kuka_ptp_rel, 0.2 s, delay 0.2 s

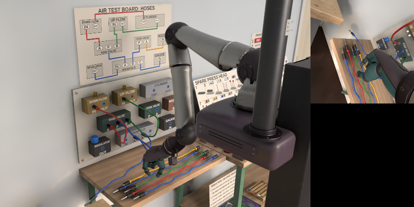R joints 5 82 14 122 -4 -62 -45, 394 104 922, 18 -16 -97, 80 59 6, 9, tips 16 29 124, 15 64 125, 7 43 74, -10 40 66, -22 39 59. Torso joints 966. Base. Camera -405 790 1604, 71 -61 -35, -66 -75 0

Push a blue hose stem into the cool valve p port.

PTP_REL {A1 -1.28, A2 1.36, A3 4.59, A4 -4.75, A5 7.02, A6 2.20, A7 2.00}
GRIP(9.2)
